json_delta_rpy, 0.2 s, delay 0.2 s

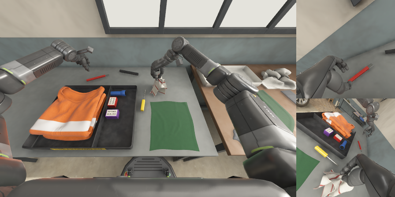R 584 -54 129, 0 0 -100, 0 100 0, 0, tips 14 37 125, 25 47 125, 7 51 125, -10 43 56, -22 42 51. L 667 412 151, 14 4 -99, -93 -33 -14, 34, tips 15 -22 124, 24 -71 125, 6 -71 125, -10 -41 66, -22 -39 59. Base. Head 0 50. Camera 96 2 560, 60 0 -80, 0 -100 0

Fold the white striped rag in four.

{"right": {"position": {"x": 0.4, "y": -19.1, "z": -16.2}, "rotation": {"roll": 0.5, "pitch": 0.1, "yaw": 0.0}}}
